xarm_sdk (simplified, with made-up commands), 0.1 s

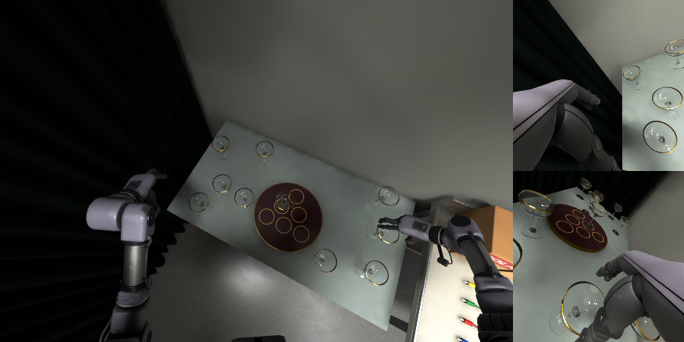R 256 -576 137, 0 0 -100, 61 80 0, 96, tips 15 -12 123, 26 103 125, 5 106 126, -11 40 66, -27 38 59. L 418 320 338, 0 0 -100, -100 0 0, 96, tips 15 12 123, 26 -105 124, 5 -106 125, -11 -40 66, -27 -37 60. Base. Head -3 69. Camera 216 -3 1011, 36 -2 -93, -5 -100 0
right.set_servo_cartesian([255.5, -576.0, 137.4, 180.0, -0.2, 142.7])
right.set_gripper_position(850)
right.move_thumb(15.3, -12.0, 123.1)
right.move_index(25.7, 102.9, 125.3)
right.move_middle(5.0, 106.4, 125.8)
right.move_ring(-11.3, 40.1, 66.2)
right.move_little(-27.0, 37.5, 59.5)
left.set_servo_cartesian([418.2, 319.7, 338.1, -180.0, 0.2, -89.9])
left.set_gripper_position(850)
left.move_thumb(15.0, 12.3, 123.0)
left.move_index(25.9, -105.5, 124.4)
left.move_middle(5.0, -106.2, 125.3)
left.move_ring(-11.3, -40.3, 66.2)
left.move_little(-26.9, -37.2, 59.7)
base.move(0.0, 0.0, 0.0)
head.move(-3.1, 68.7)

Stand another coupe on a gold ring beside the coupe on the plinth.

right.set_servo_cartesian([255.6, -575.1, 128.4, 180.1, -0.2, 142.7])
right.move_thumb(15.4, -12.0, 123.1)
right.move_index(26.3, 105.2, 124.4)
right.move_middle(5.0, 106.6, 125.8)
right.move_ring(-11.5, 39.9, 66.0)
right.move_little(-27.3, 37.5, 59.6)
left.set_servo_cartesian([418.2, 319.8, 338.1, -180.0, 0.2, -89.9])
left.move_thumb(15.0, 12.0, 123.1)
left.move_ring(-11.1, -40.0, 66.3)
left.move_little(-26.7, -37.2, 59.9)
